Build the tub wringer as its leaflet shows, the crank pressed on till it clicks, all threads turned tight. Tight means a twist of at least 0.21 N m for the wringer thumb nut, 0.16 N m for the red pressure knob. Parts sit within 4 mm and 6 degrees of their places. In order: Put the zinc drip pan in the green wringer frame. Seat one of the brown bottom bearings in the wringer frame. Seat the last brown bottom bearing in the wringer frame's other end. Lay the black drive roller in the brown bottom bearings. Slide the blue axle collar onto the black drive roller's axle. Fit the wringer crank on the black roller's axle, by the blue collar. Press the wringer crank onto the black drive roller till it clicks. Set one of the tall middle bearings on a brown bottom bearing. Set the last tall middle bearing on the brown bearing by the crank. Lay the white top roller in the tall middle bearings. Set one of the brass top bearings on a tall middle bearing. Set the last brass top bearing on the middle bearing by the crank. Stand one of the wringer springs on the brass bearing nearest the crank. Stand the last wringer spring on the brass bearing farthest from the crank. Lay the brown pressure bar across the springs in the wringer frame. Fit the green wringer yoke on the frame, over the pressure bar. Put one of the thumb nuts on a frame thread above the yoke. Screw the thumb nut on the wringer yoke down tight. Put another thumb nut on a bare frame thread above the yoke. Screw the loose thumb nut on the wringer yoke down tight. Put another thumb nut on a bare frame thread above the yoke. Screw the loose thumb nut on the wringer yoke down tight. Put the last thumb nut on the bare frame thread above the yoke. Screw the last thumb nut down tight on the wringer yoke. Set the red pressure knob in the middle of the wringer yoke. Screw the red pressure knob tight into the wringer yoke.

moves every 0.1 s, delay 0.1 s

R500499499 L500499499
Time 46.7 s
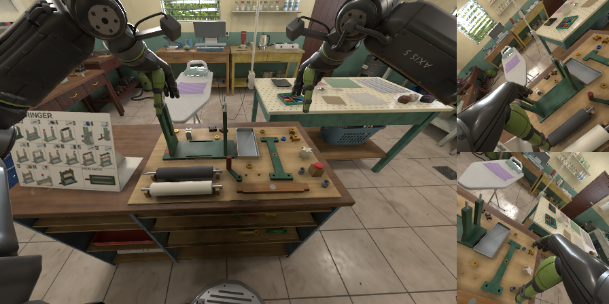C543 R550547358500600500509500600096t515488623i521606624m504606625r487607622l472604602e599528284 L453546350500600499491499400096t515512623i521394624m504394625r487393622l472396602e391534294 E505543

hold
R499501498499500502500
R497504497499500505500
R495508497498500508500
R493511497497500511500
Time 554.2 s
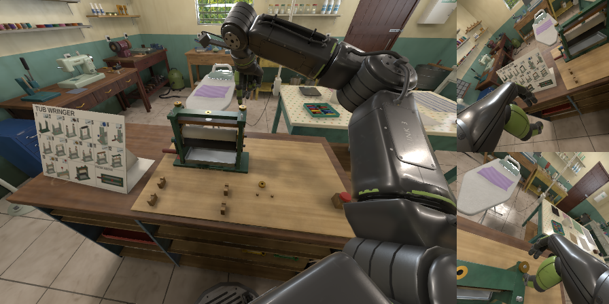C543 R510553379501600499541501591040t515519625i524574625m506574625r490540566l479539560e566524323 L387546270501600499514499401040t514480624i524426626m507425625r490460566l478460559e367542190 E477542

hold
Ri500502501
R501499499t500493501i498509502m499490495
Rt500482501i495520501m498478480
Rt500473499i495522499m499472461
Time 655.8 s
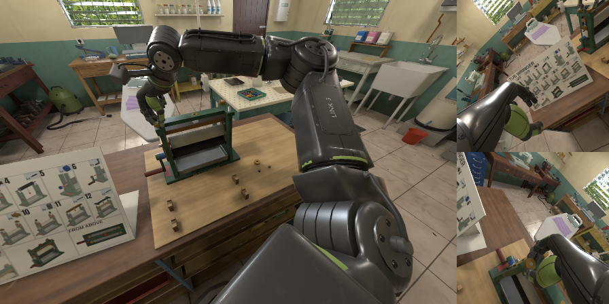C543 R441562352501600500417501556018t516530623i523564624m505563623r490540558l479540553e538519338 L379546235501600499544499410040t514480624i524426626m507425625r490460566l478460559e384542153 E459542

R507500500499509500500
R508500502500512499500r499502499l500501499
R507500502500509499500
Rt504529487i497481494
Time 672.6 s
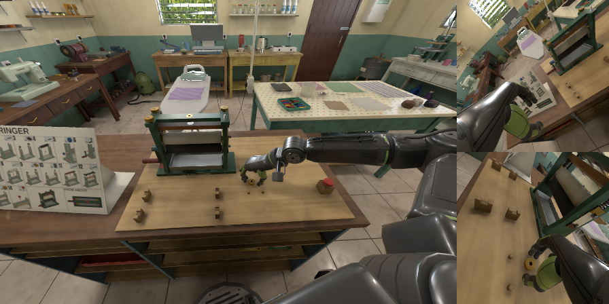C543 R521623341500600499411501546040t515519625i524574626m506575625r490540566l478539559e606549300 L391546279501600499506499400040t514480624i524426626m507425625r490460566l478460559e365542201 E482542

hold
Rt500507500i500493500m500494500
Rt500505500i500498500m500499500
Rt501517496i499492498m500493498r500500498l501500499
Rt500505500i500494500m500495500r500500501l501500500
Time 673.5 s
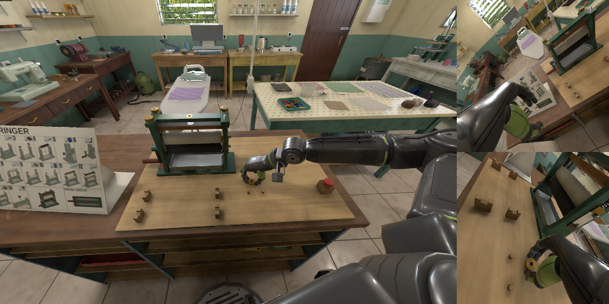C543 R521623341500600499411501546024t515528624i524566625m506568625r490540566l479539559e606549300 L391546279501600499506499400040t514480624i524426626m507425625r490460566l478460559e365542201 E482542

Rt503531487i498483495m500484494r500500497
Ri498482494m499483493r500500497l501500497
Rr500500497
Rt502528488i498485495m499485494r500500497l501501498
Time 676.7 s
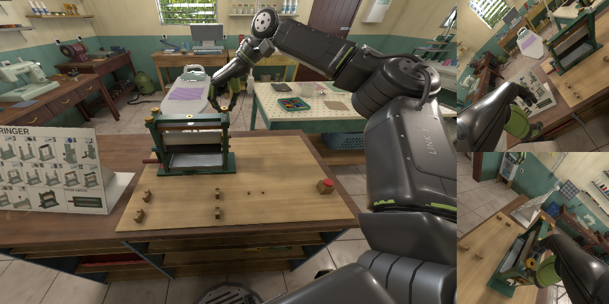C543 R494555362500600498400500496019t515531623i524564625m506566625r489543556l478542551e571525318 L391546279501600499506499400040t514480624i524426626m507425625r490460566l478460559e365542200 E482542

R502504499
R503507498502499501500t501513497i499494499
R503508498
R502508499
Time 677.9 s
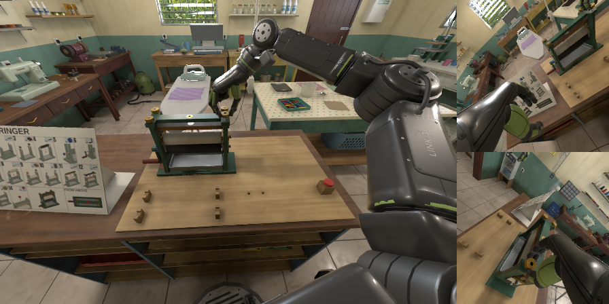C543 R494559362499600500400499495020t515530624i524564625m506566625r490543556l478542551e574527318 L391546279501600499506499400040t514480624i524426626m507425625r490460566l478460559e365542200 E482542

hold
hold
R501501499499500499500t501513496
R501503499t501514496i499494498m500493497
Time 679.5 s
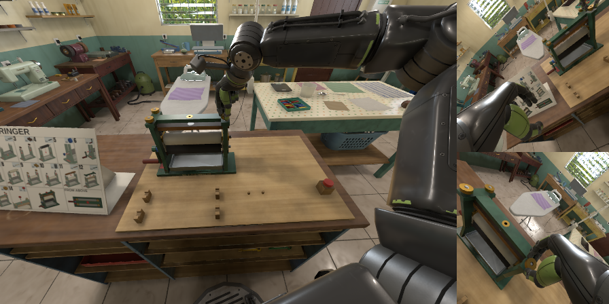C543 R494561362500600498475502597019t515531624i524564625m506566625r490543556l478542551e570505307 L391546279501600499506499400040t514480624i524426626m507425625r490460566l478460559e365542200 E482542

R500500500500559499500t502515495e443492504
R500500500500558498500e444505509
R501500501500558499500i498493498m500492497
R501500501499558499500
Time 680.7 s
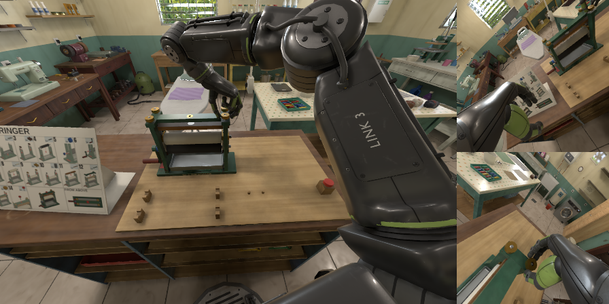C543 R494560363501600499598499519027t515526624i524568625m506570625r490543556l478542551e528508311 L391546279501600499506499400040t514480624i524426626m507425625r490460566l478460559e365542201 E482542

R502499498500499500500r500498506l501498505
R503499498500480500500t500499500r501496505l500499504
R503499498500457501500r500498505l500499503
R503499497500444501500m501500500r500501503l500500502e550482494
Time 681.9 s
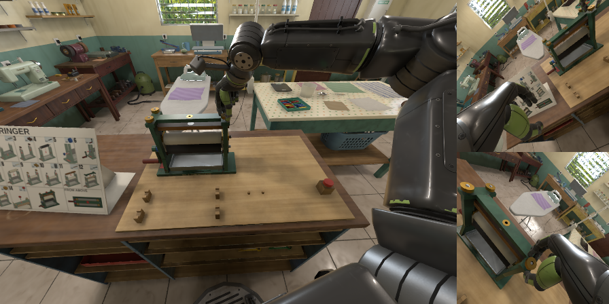C543 R494561362502600499457502590030t515524624i524569626m507570625r490540566l478539559e575512310 L391546279501600499506499400040t514480624i524426626m507425625r490460566l478460559e365542200 E482542

R502499501500452501500e507549520
R502500502500451501500t500502501i500495500m500497501e495553523
R502499502500449501500t500503501i500493500m500496501e478550525
R502500500499446500500t500504500m500495500e463536523
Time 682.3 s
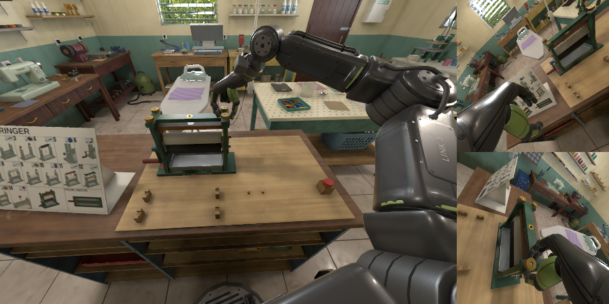C543 R494560362501600499408501539029t515525624i524568626m507569625r490540566l479539559e579531317 L391546279501600499506499400040t514480624i524426626m507425625r490460566l478460559e365542201 E482542

R501500499499460501500i500497499m500498499
R501500498500483501500t501507498i499494498m500497498r500500499
R503498498501512500500t501512497i499492498m499495498r500500497l500500497
R503498498500537499500t502519494i498489497m499492497l501500497
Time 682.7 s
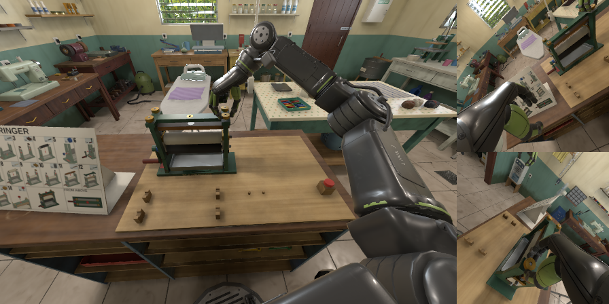C543 R495561362500600498401500485022t515528624i524565626m507565625r490540566l479539559e569541323 L391546279501600499506499400040t514480624i524426626m507425625r490460566l478460559e365542200 E482542

R503498498500550499500t503521493i498487496m499491497r500500497
R501499498501553500500i498486496m500490497r500500497l501501498e520485489
R501499498501553500500t505516495l500500498
R501499498500553500500t505515495i498487496m500492497r500500497l500500498
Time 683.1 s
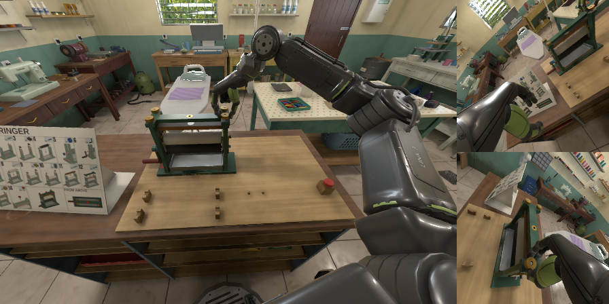C543 R494561362502600499412502547018t513531623i524565626m506564624r490540562l479540556e578538319 L391546279501600499506499400040t514480624i524426626m507425625r490460566l478460559e365542200 E482542

R500499498500553500500t505513496i498489497r500500497l500500498
R500499498500555500500t504512497i498490497m500494498l500501498e474476503
R500499498500559499500t504511497r500501497l500501498e463470503
R499499498501560499500t503510497m500495498l500501498
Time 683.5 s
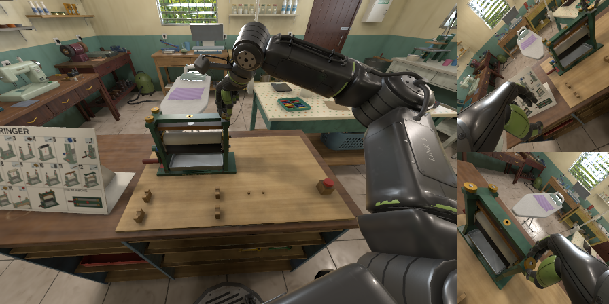C543 R494561362500600498471502596018t514530624i525565626m506564624r490540559l479540553e574529319 L391546279501600499506499400040t514480624i524426626m507425625r490460566l478460559e365542200 E482542

R499500498501560499500i498491497e447471500
R499501498500560499500m500496499r499501499l500501499e441461490
R499500498500561498500t504512497e436459482
R500500499500561498500t504514496i498490497m500494498r500501499e434474483
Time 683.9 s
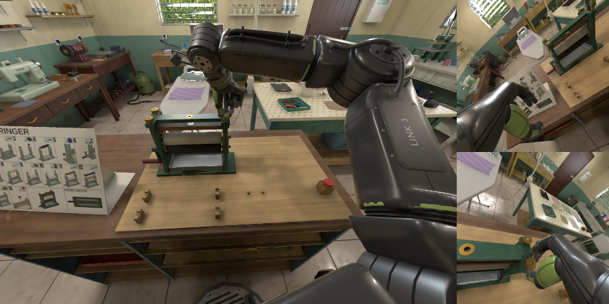C543 R494561362500600498556502583019t514530624i524564625m506563624r490541557l478541551e553516318 L391546279501600499506499400040t514480624i524426626m507425625r490460566l478460559e365542200 E482542

R500499500501558499500t504515496i498488497r500502499
R500499500501538500500m499493497e464508498
R501500500501515500500t504514496
hold
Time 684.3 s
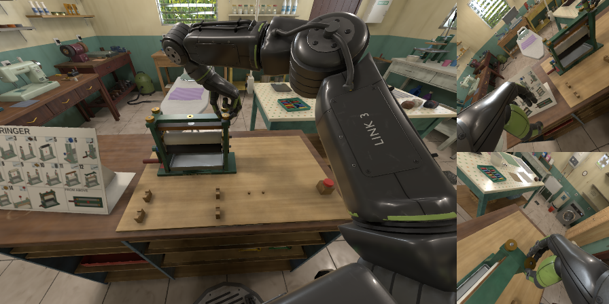C543 R494561362501600498598500521018t514531624i525565626m506564625r490543556l478542551e532511314 L391546279501600499506499400040t514480624i524426626m507425625r490460566l478460559e365542201 E482542

Rt504513497i497490497m500495498
Rt503510498i498492498m500496499
R501499500t501504499i499497499m500499499
R501498500500498500500t500499500i501501500m500501500
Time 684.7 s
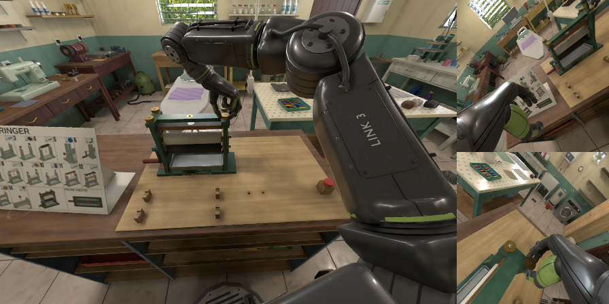C543 R494561362501600499598500519019t514530624i524565626m506563624r490543556l478542551e531511314 L391546279501600499506499400040t514480624i524426626m507425625r490460566l478460559e365542201 E482542

R501498500500478500500t500497500i501503500m500503500
R502498500501455501500t500495500i500504500m500504500e538483496
R503498499501443501500t500496500
R503498498500441501500t500498500i500502500
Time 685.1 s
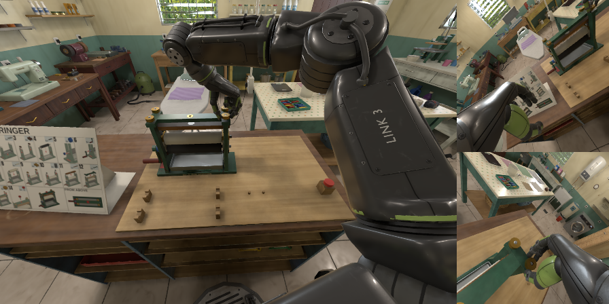C543 R494561362501600499587500550025t514527624i525568626m506567625r490543556l478542551e539508313 L391546279501600499506499400040t514480624i524426626m507425625r490460566l478460559e366542200 E482542

R503499498500441500500i500502500m500501500r500499502l500500502e556503497
R502498499500441500500t501499500i500501499r500498506l501498505
R502499499500442501500i499500499m501501500r500498504l501497505e553518499
R502499499500443501500m501501501r500497504l501498505
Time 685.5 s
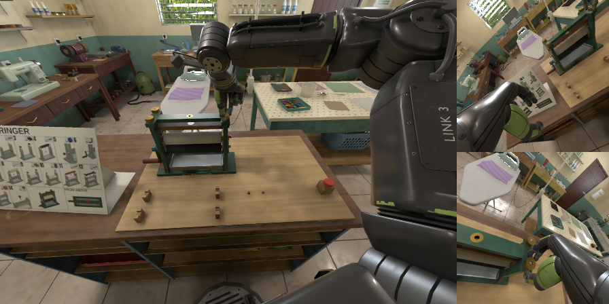C543 R494560362502600499516501599029t514525624i525570626m506569625r490542558l478541553e563508312 L391546279501600499506499400040t514480624i524426626m507425625r490460566l478460559e365542201 E482542

R503499500500447501500r500498504l500500503
R503499501500451501500l500500502
R502499501500452501500l500500502
R501499501500451501500r500501502e503539515
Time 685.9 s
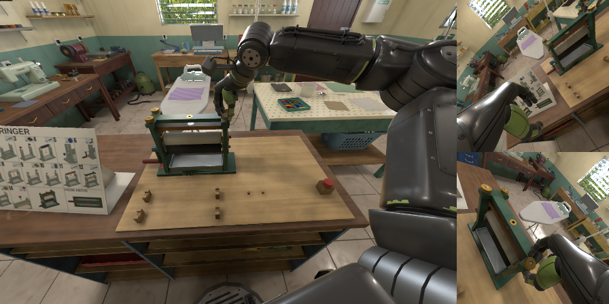C543 R494561362502600500440501580030t515524624i524570625m507570626r490539564l478540558e579520313 L391546279501600499506499400040t514480624i524426626m507425625r490460566l478460559e365542200 E482542

R502499501500451500500t500504500i500497500m500495499e491547521
R503501501499450500500i500496500e479540521
R502501500499447500500m500495500
R501500499500461501500t500503500i500496500m500501500
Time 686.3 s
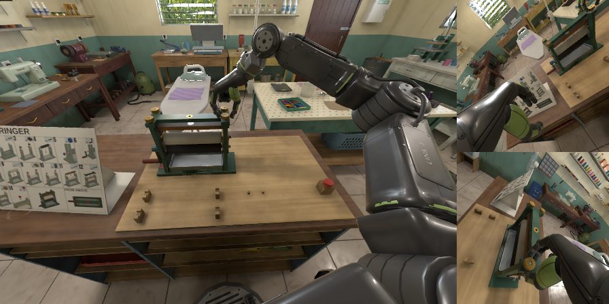C543 R495560362501600500402501520025t515527624i524568625m507567625r490540566l478539560e576536320 L391546279501600499506499400040t514480624i524426626m507425625r490460566l478460559e365542200 E482542

Rt500501500i499500500m500499500
R502498498500513500500t501510498i499496499m499495498r500500499l501500499
R503498498500539499500t502522493i499490497m499488496r500500497l501500497e525488489
R502499498500551500500t503525491i499488496m499488495e530478483
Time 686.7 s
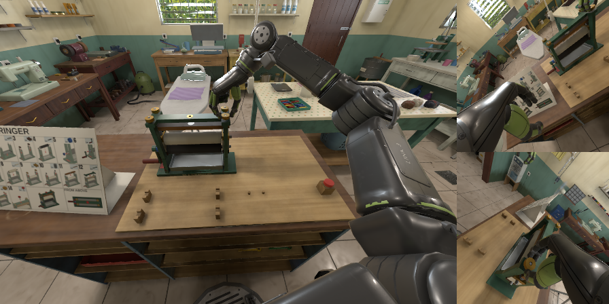C543 R495561362501600499400501494022t515529624i523566625m506565625r490540566l479539559e572539322 L391546279501600499506499400040t514480624i524426626m507425625r490460566l478460559e365542200 E482542

R501499498500552500500t504524491i498487496m500487495r500500497
R500498498500551500500i498486496m500486495r500500497l500500498
R500499498501551500500t504521492m500487495l500500498
R500499498501551500500t503520493i498487497r500500497l500501498e487476497
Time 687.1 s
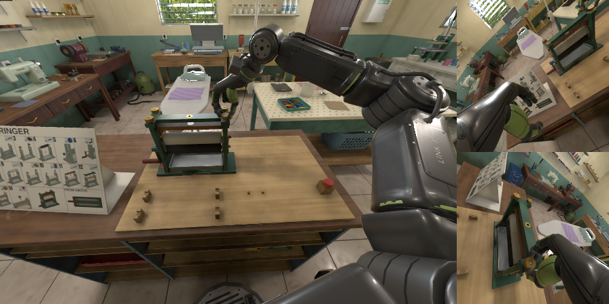C543 R495561362501600498423502564018t514532624i524566625m506564625r490540562l479539556e580530316 L391546279501600499506499400040t514480624i524426626m507425625r490460566l478460559e365542200 E482542

R499499498500553500500t503518494i498489497m499490496r500501497l501501498
R499499498500558500500t502516494i498490497m499491496l500501498
R499500499500560499500t502514496i499491498m500492497r500501498l500501498e451472502
R500500500500561499500t502513496m500493497l500500498
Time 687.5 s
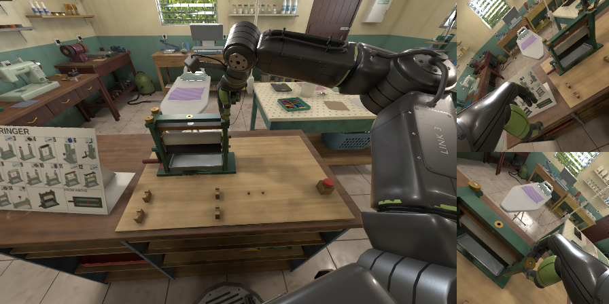C543 R494561362500600498491502600018t515531624i523566625m506564625r490541558l479541553e570520317 L391546279501600499506499400040t514480624i524426626m507425625r490460566l478460559e365542200 E482542

R500500499501560499500i499492498m500493498r499501498l500501498e441478497
R500501500500560498500i499493498e436477490
R501500500500560498500t503513496m500494498r500501499e435483488
R501500501501559499500t503511497i499495498m500495498
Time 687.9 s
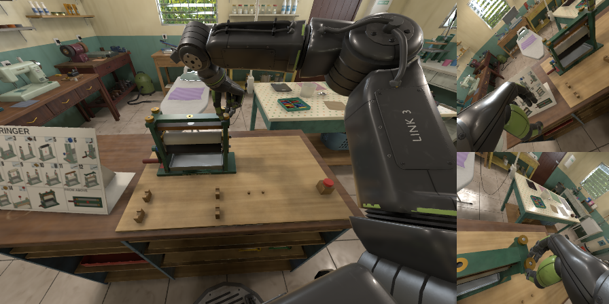C543 R494560362500600498571501570019t514530624i524565625m506563625r490542556l478542551e547510315 L391546279501600499506499400040t514480624i524426626m507425625r490460566l478460559e365542201 E482542

R501500501501541500500t501505499i500498499m500498499e461509499
R501500500500517500500t500499500i500501500m500501500
Rt500497500i500502500m500502500
Rt501495500i500504500m500504500
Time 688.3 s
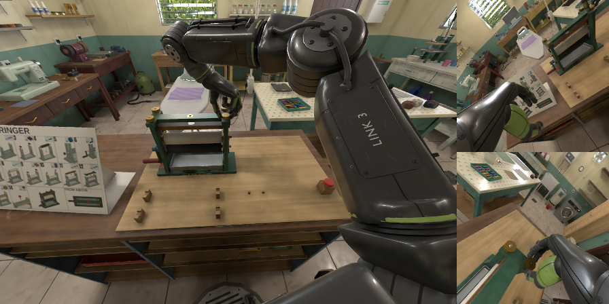C543 R494560362500600499598500519021t513529624i524566625m506565625r490542556l478542551e531511314 L392546279501600499506499400040t514480624i524426626m507425625r490460566l478460559e365542201 E482542

hold
Rr500499501l500499501
Rm500501500r500499504l500500503
R502498499500499500500m500501500l500499504
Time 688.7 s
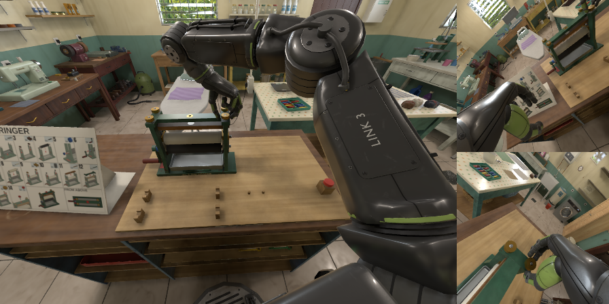C543 R494561362501600499598500519029t514525624i524569625m506569625r490542556l478542551e531511313 L391546279501600499506499400040t514480624i524426626m507425625r490460566l478460559e365542201 E482542

R503499499500480500500r500499507l501497504
R503499499500457500500l501498505
R503498498500444501500r500500504e550485496
R502498498500441501500t501499500r500500502
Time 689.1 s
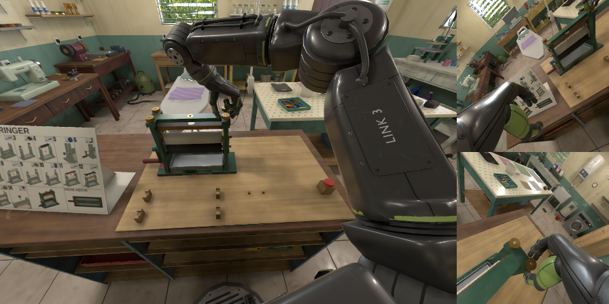C543 R495561362501600499588500548030t514524624i524570625m506570625r491540563l479539556e539508313 L392546279501600499506499400040t514480624i524426626m507425625r490460566l478460559e366542200 E482542

R502498498500440501500l500500502
R502499499500441501500r500500501l500500501e556511498
R502499500500442501500
R501499500500443501500e548524500
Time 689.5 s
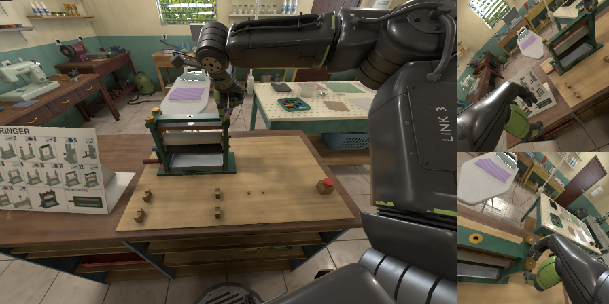C543 R494561362501600499519501598031t515524624i524570625m506570625r491540565l479539559e562508312 L391546279501600499506499400040t514480624i524426626m507425625r490460566l478460559e365542201 E482542

R502499500500446501500
R503499500500450501500
R502499501500452501500
R501499501500452501500e506539514
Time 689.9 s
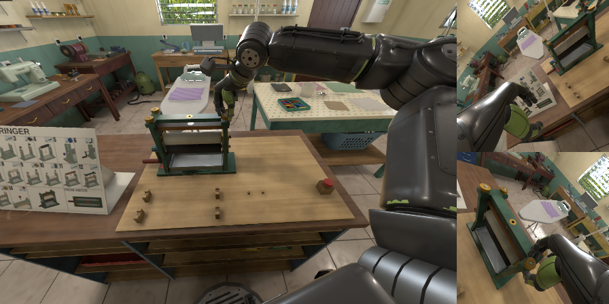C543 R494561362502600499442502581031t515523624i524570625m506570625r491540566l479539559e578519313 L391546279501600499506499400040t514480624i524426626m507425625r490460566l478460559e365542200 E482542

R502499501500451501500t500502500i500497500m500497500e493547521
R503500501499448501500t500504500i500496500m500495500e478549524
R502500501499446500500m500495500e465536521
R501501500500460500500t500503500i500501500m501500500
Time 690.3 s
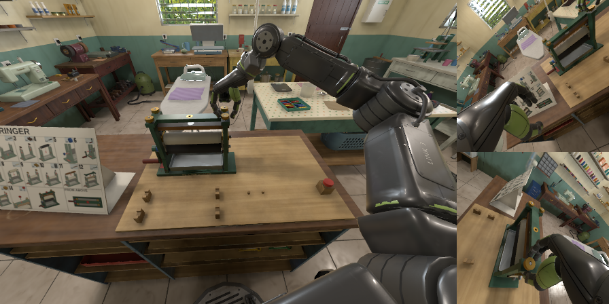C543 R494560362501600500402501521027t515525624i524568625m506567625r491540566l479539559e576537320 L391546279501600499506499400040t514480624i524426626m507425625r490460566l478460559e365542200 E482542

R501500498500482500500t500503501m500501500
Rm500501500
Rt500501500i500499500m500498500
Rt501515495i499491498m500490497r500500498l500500499
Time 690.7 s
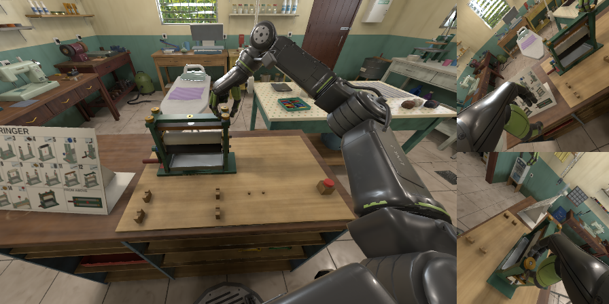C543 R495561362501600499401501485024t515528625i524569625m506567626r491540566l479539559e569541323 L391546279501600499506499400040t514480624i524426626m507425625r490460566l478460559e365542200 E482542

Rt502522492i498487497m499486495r500500497l501500497
Rt501512496i499493498m499491496
Rt501513496m500491497r500500497l501501497
R501499500500507500500t501515495i499493498m500491496r499500497
